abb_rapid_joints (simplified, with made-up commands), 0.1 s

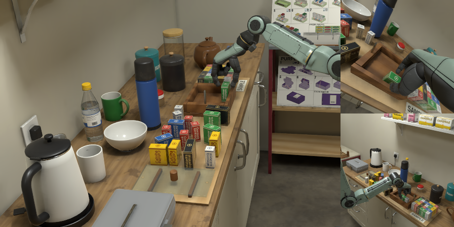R joints 36 5 109 14 -77 -22, 533 -250 96, 3 -2 -100, 97 -23 3, 23, tips 19 27 149, 20 85 150, 8 52 86, -14 50 76. Torso joints 786. Camera 599 1454 776, 9 -90 -42, -99 -5 -9
MoveAbsJ [36.4,4.8,109.0,14.3,-77.4,-22.1], v10, fine, tool0;
g_MoveTo 22.7;
Set_thumb [19.3,26.9,148.8];
Set_index [20.0,85.2,150.3];
Set_middle [8.0,52.1,86.0];
Set_ring [-13.7,49.6,76.2];
Set_torso [786.5];

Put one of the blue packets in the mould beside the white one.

MoveAbsJ [36.2,5.3,110.6,14.3,-79.4,-21.6], v80, fine, tool0;
g_MoveTo 28.1;
Set_thumb [19.3,21.9,148.8];
Set_index [19.0,90.2,150.3];
Set_middle [8.1,52.0,89.0];
Set_ring [-13.7,48.7,79.1];
